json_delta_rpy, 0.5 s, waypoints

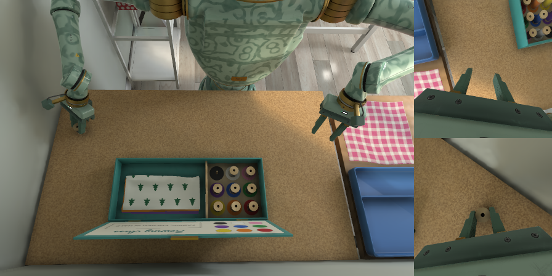R 344 -582 34, 36 -31 -88, -64 -77 1, 29. L 411 242 143, 34 -17 -93, -43 -90 1, 48. Base. Camera 706 -149 842, -37 3 -93, 1 100 3

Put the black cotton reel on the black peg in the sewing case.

{"right": {"position": {"x": 0.4, "y": -0.1, "z": 14.2}, "rotation": {"roll": 0.1, "pitch": 0.0, "yaw": 0.0}, "grip": 0.21}, "left": {"position": {"x": 0.2, "y": 0.2, "z": -0.1}}, "base": {"forward": 0.1, "left": 0.1, "turn_left": 0.0}}
